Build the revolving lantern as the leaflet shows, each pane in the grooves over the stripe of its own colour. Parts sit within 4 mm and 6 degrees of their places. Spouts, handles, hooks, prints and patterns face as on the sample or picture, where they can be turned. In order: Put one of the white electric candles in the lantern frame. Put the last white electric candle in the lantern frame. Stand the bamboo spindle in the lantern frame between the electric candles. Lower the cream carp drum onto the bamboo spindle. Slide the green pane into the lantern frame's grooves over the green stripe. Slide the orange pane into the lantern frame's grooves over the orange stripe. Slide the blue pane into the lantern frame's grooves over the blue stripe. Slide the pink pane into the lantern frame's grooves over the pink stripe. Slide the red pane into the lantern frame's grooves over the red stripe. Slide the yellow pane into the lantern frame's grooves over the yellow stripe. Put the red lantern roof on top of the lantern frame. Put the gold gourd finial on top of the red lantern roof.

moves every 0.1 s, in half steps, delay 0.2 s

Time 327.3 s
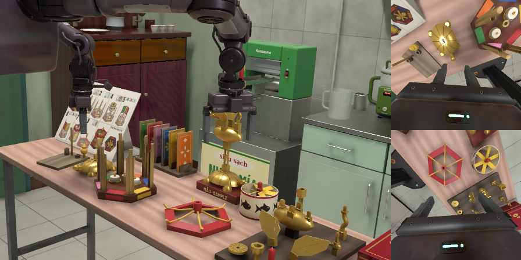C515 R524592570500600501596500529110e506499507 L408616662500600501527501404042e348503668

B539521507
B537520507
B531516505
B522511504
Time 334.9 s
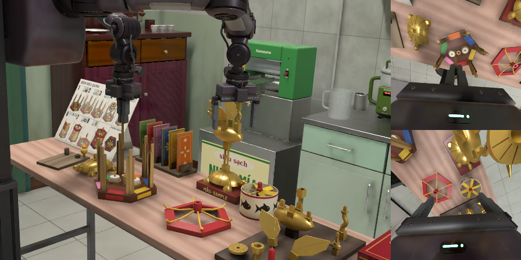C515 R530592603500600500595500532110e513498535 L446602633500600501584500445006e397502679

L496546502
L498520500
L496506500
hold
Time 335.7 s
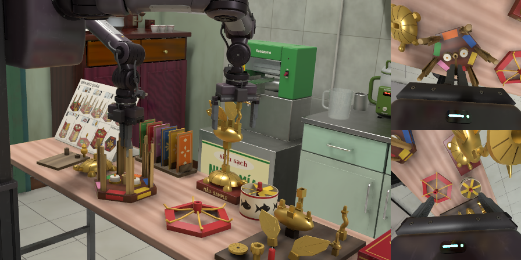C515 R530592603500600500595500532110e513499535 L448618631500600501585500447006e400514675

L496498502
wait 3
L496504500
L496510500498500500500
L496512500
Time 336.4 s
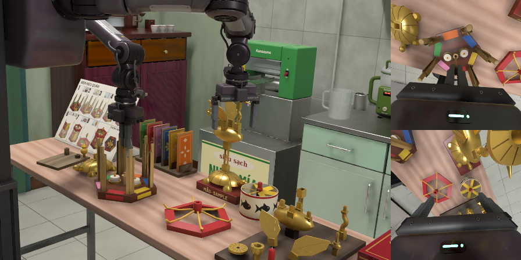C515 R530592603500600500595500532110e513499535 L447618631500600501585500447006e400513675

L496510502
L498508502
L498510500
L498516500
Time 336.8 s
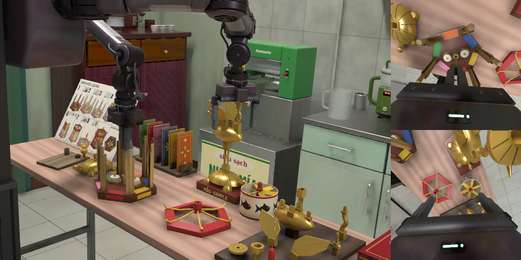C515 R530592603500600500595500532110e513499535 L447621631500600500585500447006e400515675

L498520500
L496524498
L496530498
L496532500
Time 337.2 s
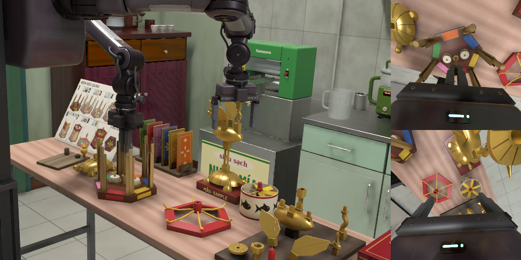C515 R530592603500600500595500532110e513499535 L448623631500600500585500447006e400517674

L496530500
L496522498
hold
hold
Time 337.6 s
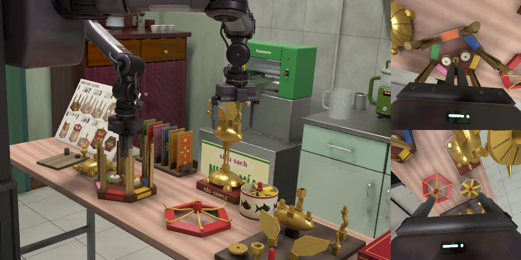C515 R530592603500600500595500532110e513499535 L448628631500600500585500447006e401520673

hold
L496504500
L496500500500500500520
L496498500
hold
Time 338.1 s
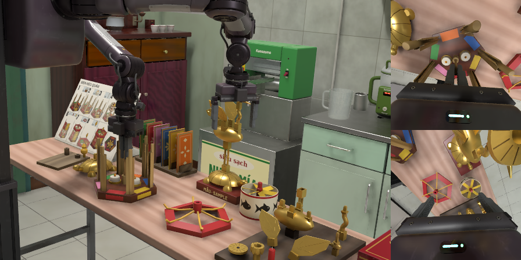C515 R530592603500600500595500532110e513499535 L448628631500600500585500447006e401520673

hold
hold
hold
hold
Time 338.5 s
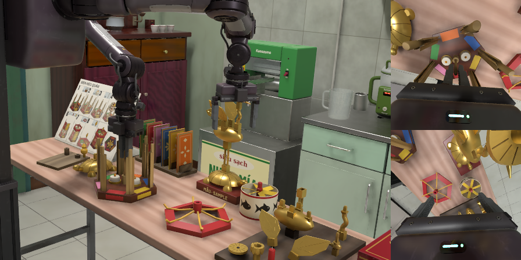C515 R530592603500600500595500532110e513499535 L447628631500600500585500447025e400520673

hold
R506512497500500500460 L498484500
R517526493500500500460 L496464500
R529546488500502500460 L495440506
R539564485 L491424515
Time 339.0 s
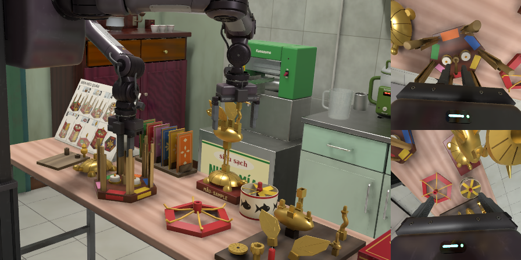C515 R532594603500600500595500532110e513500536 L447626631500600500585500447026e400518674

R550576482500504498460 L480428540e469446533
R554578483500504498460e501530538 L468446566
R550576484500502498460e498532542 L461472583
R545568486500502498500e496536544 L458494593
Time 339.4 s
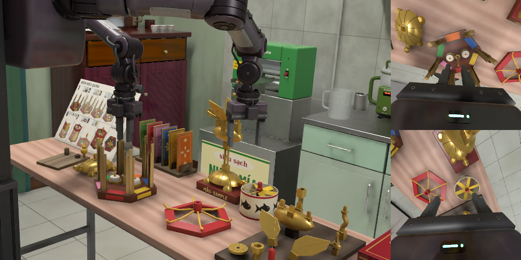C515 R540607600500600500595501530072e514505539 L446613636500600501585500447026e396510679

R533552487 L458504597
R521532490502502498500 L458504595
R509514493 L456504593
L458504591500500500500
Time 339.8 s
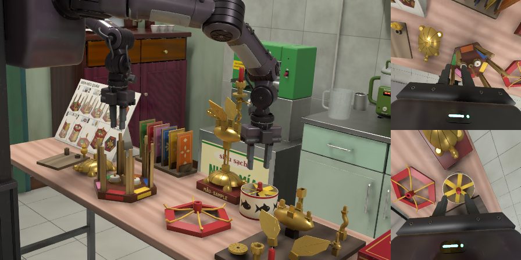C515 R551622597500600499596500529034e513511547 L437610655500600500585500447026e381504687

R496498500500500500500 L458504593
L456506595
L458506597
L460508593e468496503
